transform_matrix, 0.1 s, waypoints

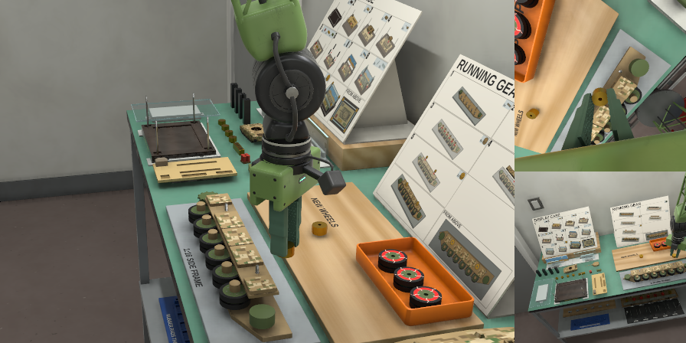R 836 -171 87, 0 0 -100, -73 -69 0, 23. Base. Camera 559 -1020 580, 25 89 -39, 96 -27 0
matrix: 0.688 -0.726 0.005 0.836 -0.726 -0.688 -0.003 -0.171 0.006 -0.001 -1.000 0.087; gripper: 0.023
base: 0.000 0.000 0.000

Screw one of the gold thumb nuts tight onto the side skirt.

matrix: 0.754 -0.656 -0.004 0.808 -0.656 -0.754 -0.001 -0.158 -0.002 0.003 -1.000 0.081; gripper: 0.000
base: 0.000 -0.001 0.000
